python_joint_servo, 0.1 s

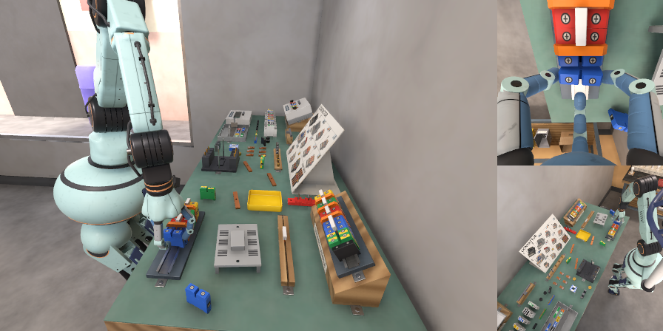R joints 58 28 117 15 33 -32, 215 -365 885, 1 3 -100, 78 -63 -1, 45, tips 0 -37 147, 29 22 146, -16 9 142. Torso joints 272. Base. Camera 369 -856 1328, 8 90 -44, 100 -8 1
arm.servo_j([1.010, 0.486, 2.040, 0.269, 0.571, -0.557])
arm.gripper.move(0.045)
arm.move_thumb(0.000, -0.037, 0.147)
arm.move_index(0.029, 0.022, 0.146)
arm.move_middle(-0.016, 0.009, 0.142)
torso.move(0.272)
base.move(0.000, 0.000, 0.000)

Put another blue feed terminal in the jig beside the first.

arm.servo_j([0.999, 0.489, 2.058, 0.265, 0.537, -0.540])
arm.gripper.move(0.035)
arm.move_thumb(0.000, -0.030, 0.145)
arm.move_index(0.027, 0.011, 0.145)
arm.move_middle(-0.024, 0.014, 0.145)
